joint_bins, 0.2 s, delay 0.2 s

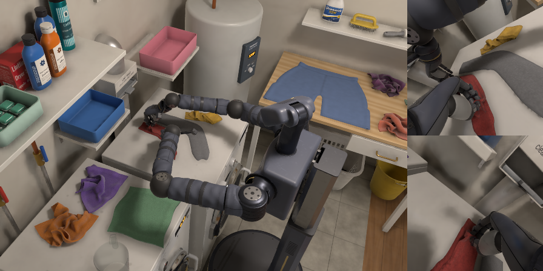R joints 71 15 -61 54 45 -62 27, 757 -112 888, 3 1 -100, 99 14 3, 0, tips 16 45 122, 21 58 125, 4 56 124, -13 52 122, -27 55 109. L joints 85 19 -94 85 71 -47 23, 590 -56 888, 2 -3 -100, -65 76 -3, 0, tips 16 -45 122, 21 -58 125, 4 -55 124, -13 -53 122, -28 -55 109. Torso joints 642. Base. Camera -112 989 2224, 32 -63 -71, -86 -51 6

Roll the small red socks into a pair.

127 126 128 125 127 130 128 0 128 128 128 128 128 128 128 128 128 128 128 128 128 128 128 127 128 127 127 128 130 127 0 128 128 128 128 128 128 128 128 128 128 128 128 128 128 128 127 128 128 128
